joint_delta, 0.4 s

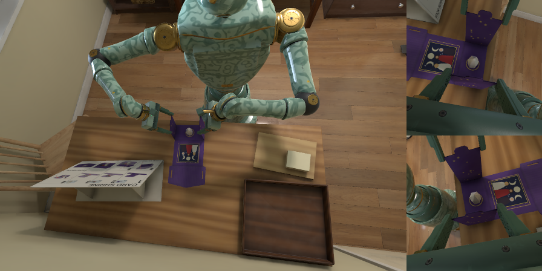R joints 61 82 -49 122 -88 82 -76, 399 -265 129, 4 61 -79, 100 -7 0, 78. L joints 87 14 -77 107 -120 77 -25, 406 -122 128, -3 -62 -79, -100 7 -1, 78. Torso joints 269. Base. Camera 758 -12 996, -32 -11 -94, 0 99 -12

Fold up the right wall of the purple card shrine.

R480474498513517444534497 L418437496441458398516497 B500500500
